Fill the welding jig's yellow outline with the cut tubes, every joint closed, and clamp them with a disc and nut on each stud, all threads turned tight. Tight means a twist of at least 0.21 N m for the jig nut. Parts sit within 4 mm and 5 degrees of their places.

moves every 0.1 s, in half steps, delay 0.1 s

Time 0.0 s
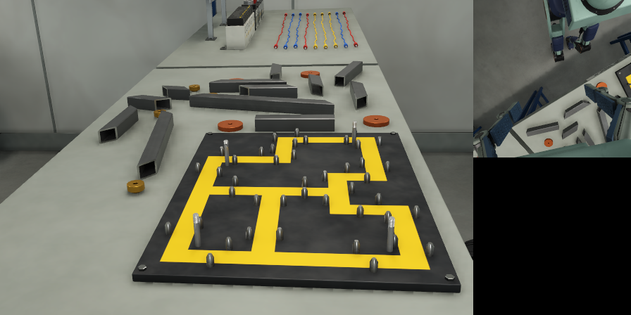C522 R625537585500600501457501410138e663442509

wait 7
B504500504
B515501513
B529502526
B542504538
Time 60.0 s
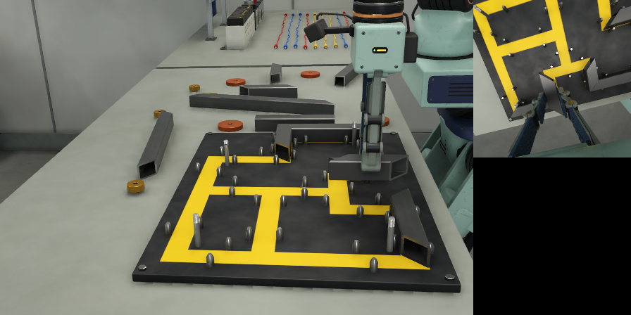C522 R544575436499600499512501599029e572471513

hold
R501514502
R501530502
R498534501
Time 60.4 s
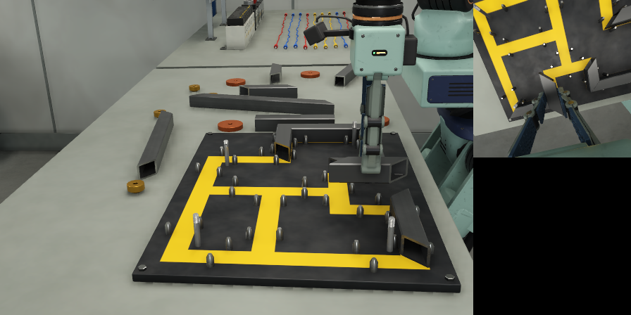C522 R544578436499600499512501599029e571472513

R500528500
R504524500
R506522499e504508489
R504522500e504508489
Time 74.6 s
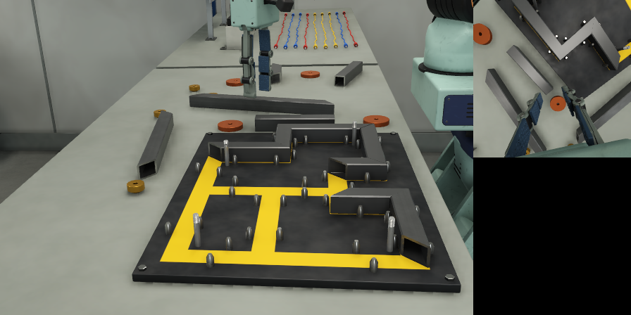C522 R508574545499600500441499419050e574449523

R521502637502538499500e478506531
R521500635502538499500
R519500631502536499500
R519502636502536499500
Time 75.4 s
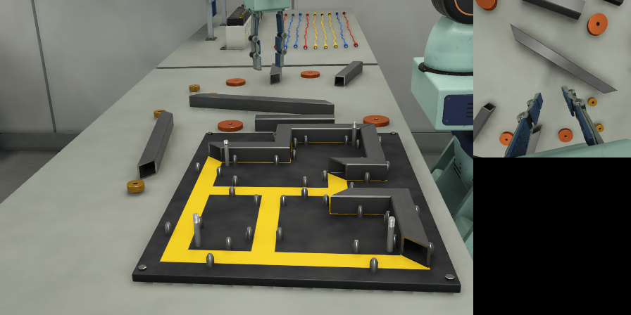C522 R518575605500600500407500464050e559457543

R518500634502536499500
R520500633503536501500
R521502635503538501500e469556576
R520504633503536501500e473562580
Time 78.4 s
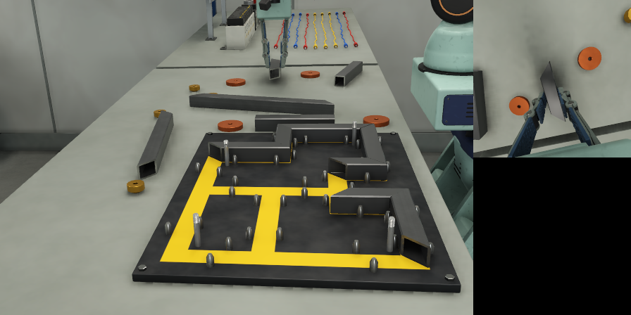C522 R524583654501600501401500510030e548479573

R479428403
R476458380e509440402
R475482369
R476492367
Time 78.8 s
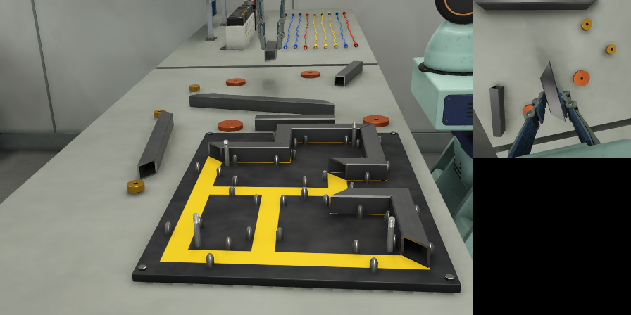C522 R519570632500600502401500510030e551465553

R482498366
R485498362
R487498363
R491498366498502501500e543470429
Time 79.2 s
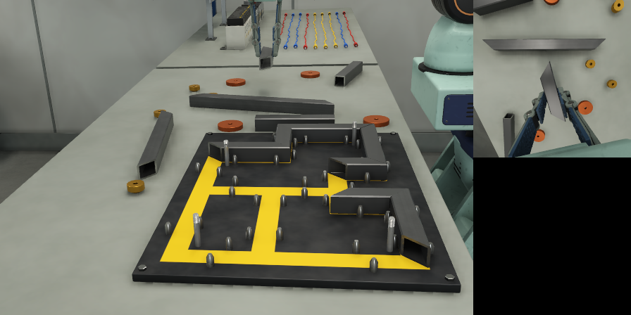C522 R515569602500600502401500510030e559456535

R493498365e547474434
R497498365e554476446
R500498366
R504498364
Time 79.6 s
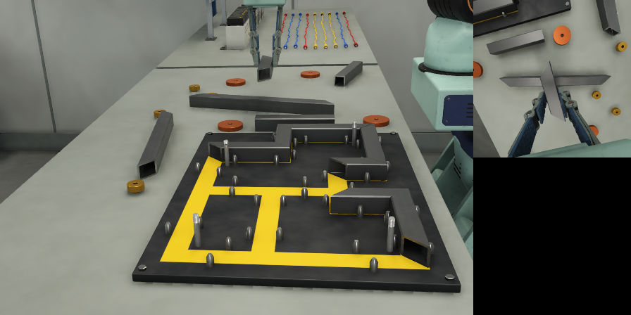C522 R514569573499600502401499511030e572450522

R506498365
R507498367497500499500
R511498365
R515498365
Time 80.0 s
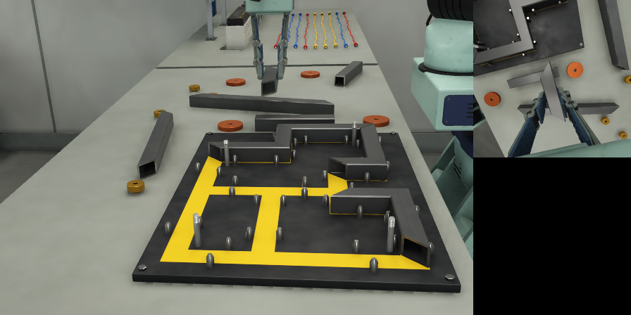C522 R515569543499600502401498511030e584446516

R518498366
R520498369497502499500e528498475
R521498369
R525500367
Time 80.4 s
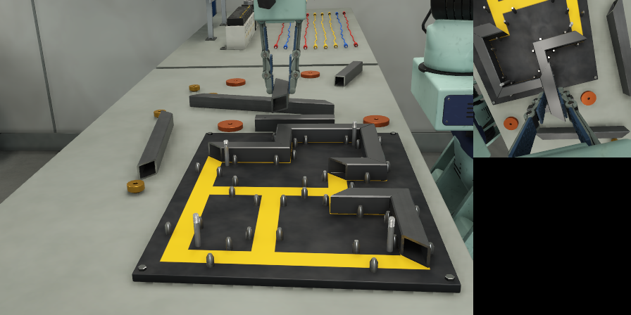C522 R519569513499600501401499512030e591445511

R528498368
R530498369
R531498370
R534500371
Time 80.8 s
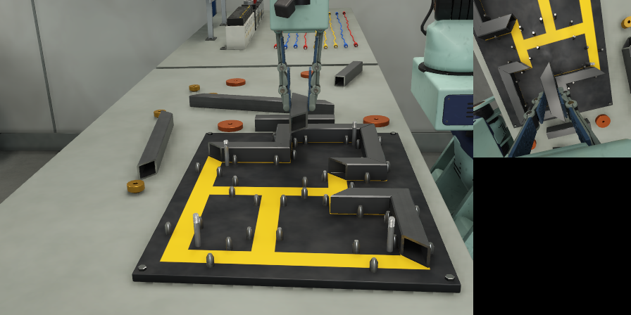C522 R526569484498600501401498512030e595447503

R536502375
R535506386e518522446
R527518415
R515526450
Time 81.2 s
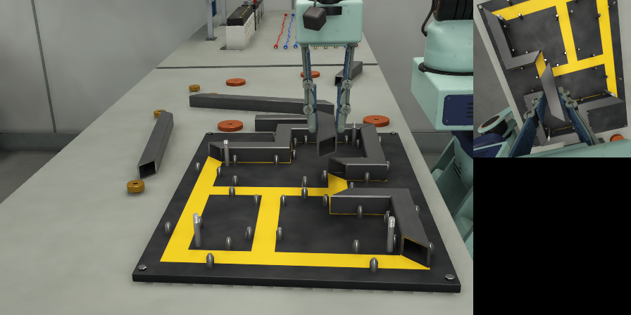C522 R533571457499600501401498512030e598452491

R504518478
hold
R499498503
hold
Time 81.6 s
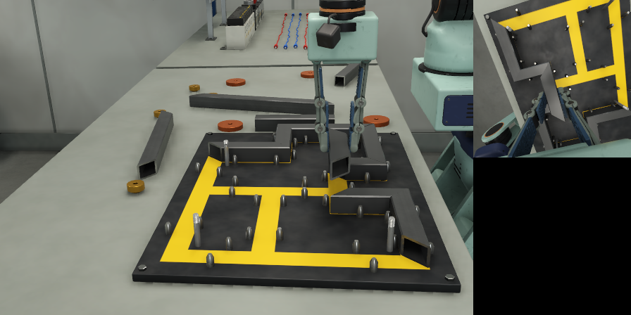C522 R535574453499600500401499512030e598453489

hold
hold
R497514499500502500500
R497528499
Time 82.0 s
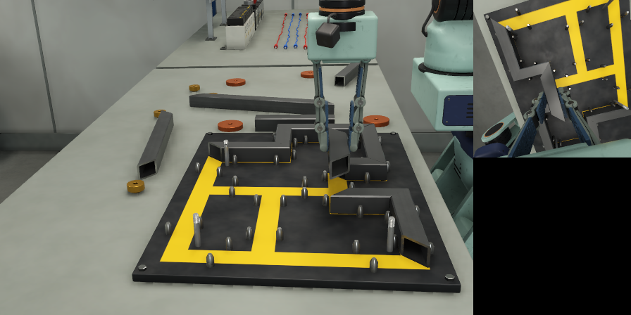C522 R534576453498600500401499512030e597453488

R498532501
R501528502
R503524501
R504522500
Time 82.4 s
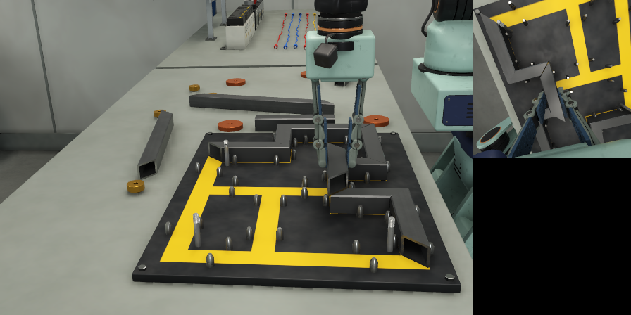C522 R534582453499600500401499513030e595456485

R504522500
R504520498
R500514500
R498510501
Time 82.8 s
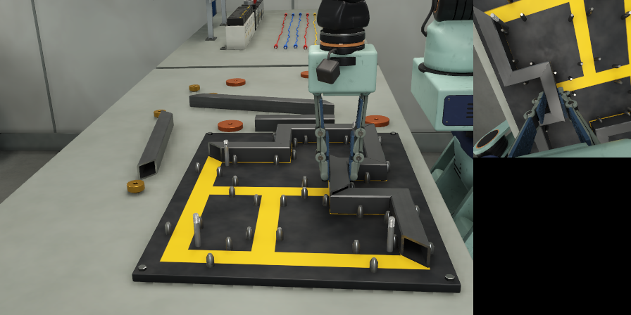C522 R535587453499600500401499513030e594457482

R500504500
hold
hold
R500500500500500500510
R500500500500500500508
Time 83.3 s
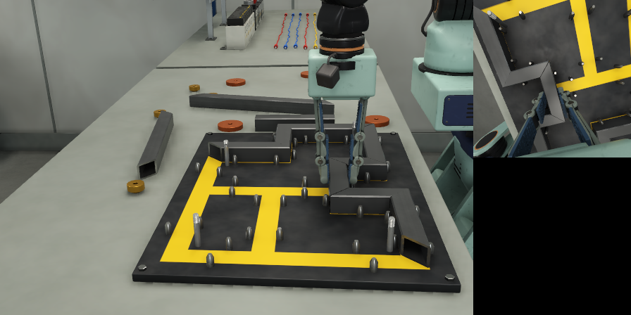C522 R535588453499600500401499513030e594458482

hold
hold
R500486500
R500458500
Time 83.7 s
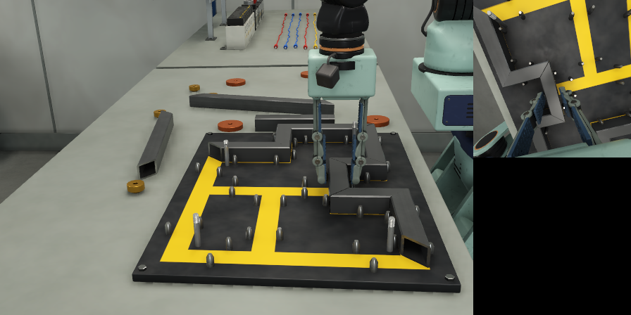C522 R535588453499600500401499513038e594457483

R489440519
R467440555500502500500
R450458588500506500500
R445480608500506500500
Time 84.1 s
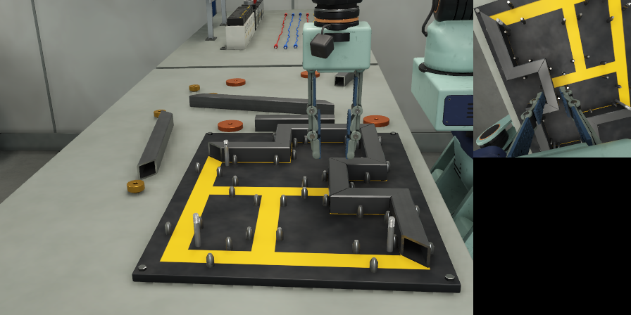C522 R530576461498600499401498514038e594452492

R445496617502506499512
R449502622502506499500
R459502623500506500500
R466500629501506502500
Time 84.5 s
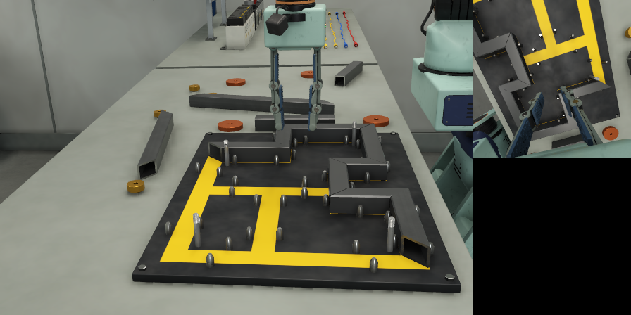C522 R519575487499600500402499518050e587450500

R471498631503506501500
R479500629503506501500e477498525
R487500630502506499500
R494500631502506499500
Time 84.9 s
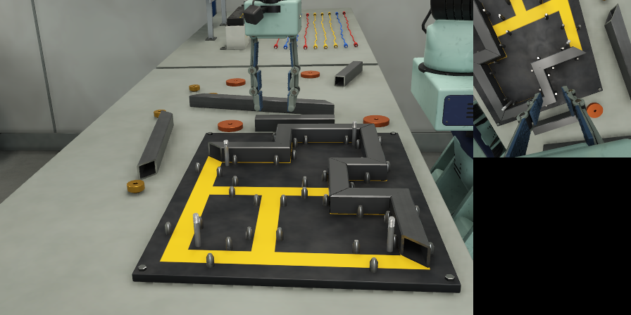C522 R513574516499600500403499523050e581449508

R499500632503506501500
R506500633
R514500631501504502500
R519500631502506499500
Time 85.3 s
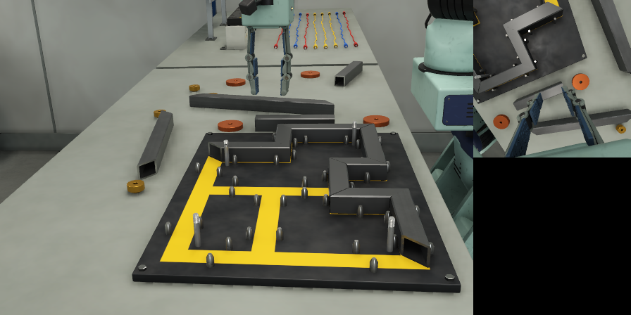C522 R514574545499600500403499526050e576449517

R526500628502506499500
R531500625502506499500
R539500623503506501500
R545500625503506501500
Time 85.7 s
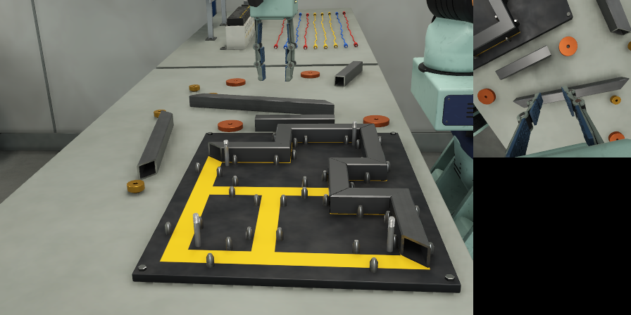C522 R521574573500600500405500531050e570450526

R552500622502506499500
R557502619502506499500
R563500614502506499500
R572500614502506499500
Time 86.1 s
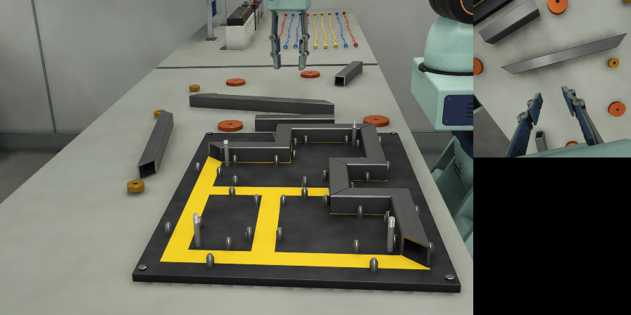C522 R533574600500600500406500535050e565453539

R574500608503506501500e486516556
R580500603
R588500599502506499500
R593500597502506499500
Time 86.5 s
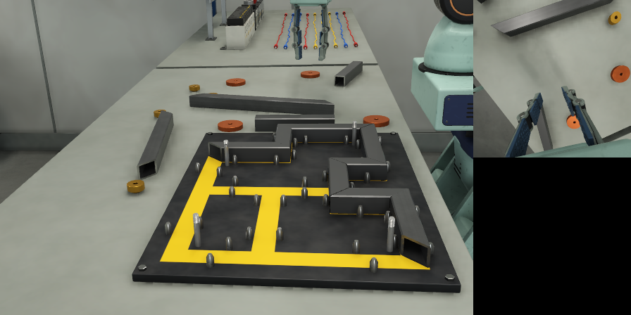C522 R550574623500600501408500538050e564456553

R593502588502506499500
R596506580502506499500
R582516562502504499500
R555526539
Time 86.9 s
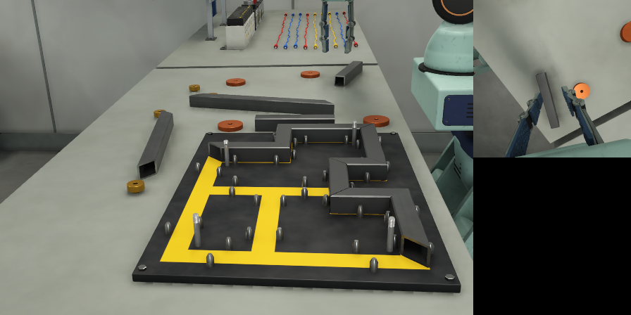C522 R571576642501600500410500543050e566461568

R527526518502502499500
R510514506
hold
hold
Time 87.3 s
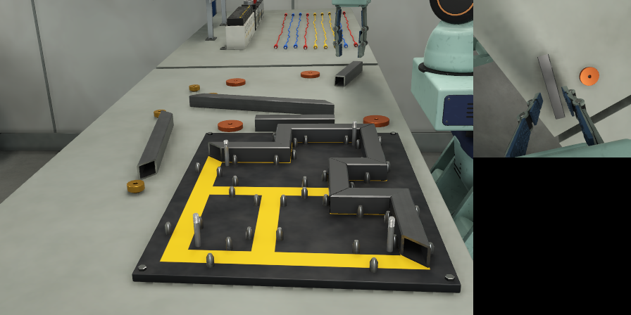C522 R577580646501600500410501543050e566463571

hold
R497522499
R498546501
R501554502
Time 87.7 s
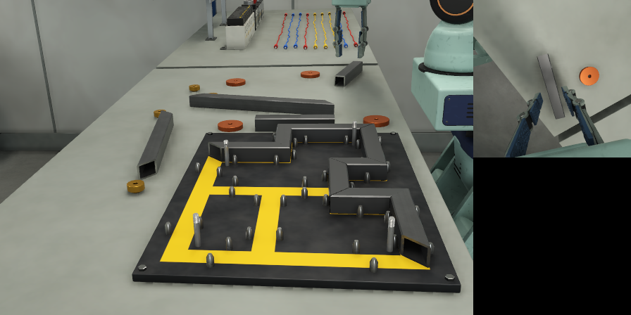C522 R576583645501600501410500544050e565465574

R500546500
R499526498
hold
hold
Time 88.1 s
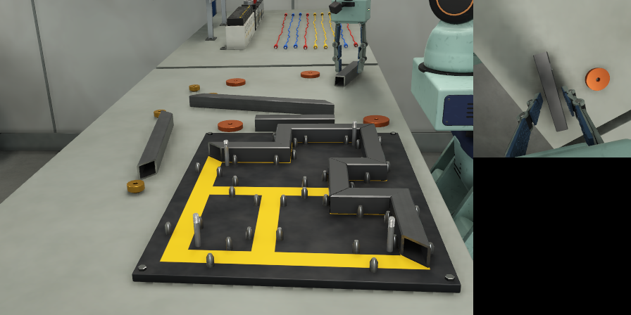C522 R577591646501600501410501544050e564467576

R500500500500500500460
R500500500500500500460
R500500500500500500460
R500500500500500500460
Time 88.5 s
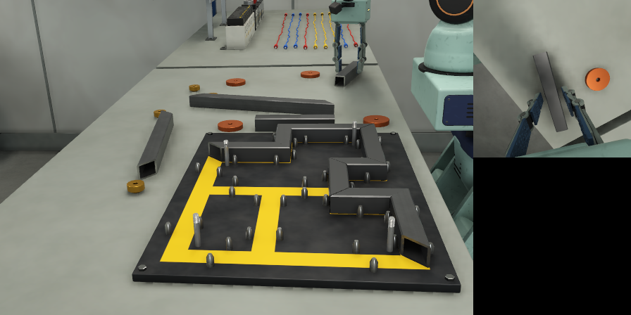C522 R577591645501600501410501544038e564467576

R500500500500500500468
hold
hold
hold
R500470500
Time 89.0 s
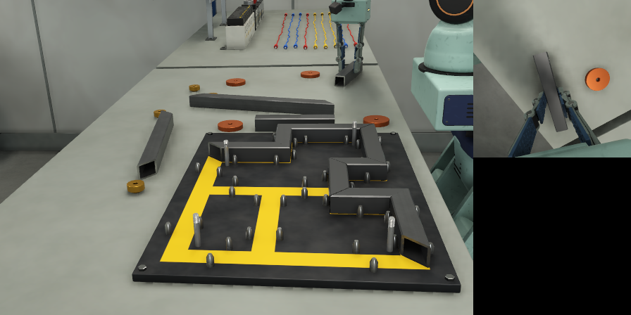C522 R577591645501600501410501544030e564467576

R496440497
R479414479503492501500
R456406453500482500500e516448420
R435426423500472500500e516452411
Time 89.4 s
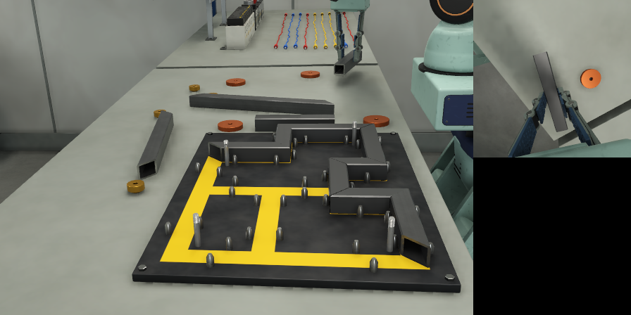C522 R573578642501600502408500540030e567458565

R421458405500466500500e521458413
R416482394497462499500
R417492392497462499500
R423496391498464501500
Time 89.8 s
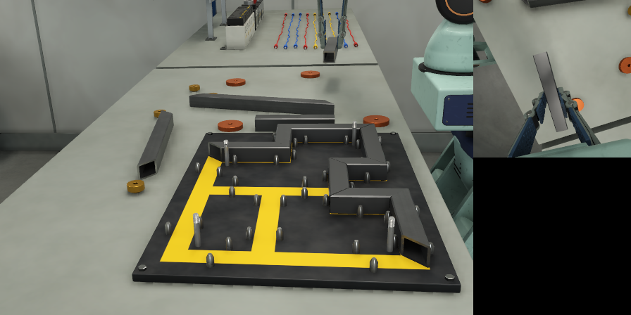C522 R556569622501600502401501514030e572450547

R425498386498464501500
R428498384498464501500
R430498383498466501500
R437496382498466501500
